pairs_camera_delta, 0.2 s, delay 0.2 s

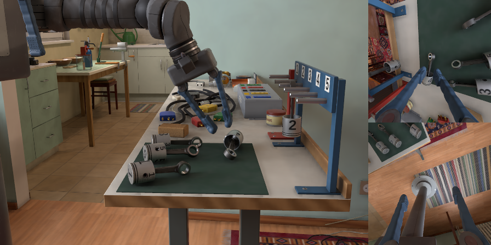R -324 -132 716, 2 97 24, -34 23 -91, 124. L 79 2 850, 44 87 20, -87 37 32, 21. Camera 1165, -2 -97 -24

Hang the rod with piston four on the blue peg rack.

L: position x=+14 y=+33 z=+5 rotation rx=+4.4 ry=-0.8 rz=-7.6
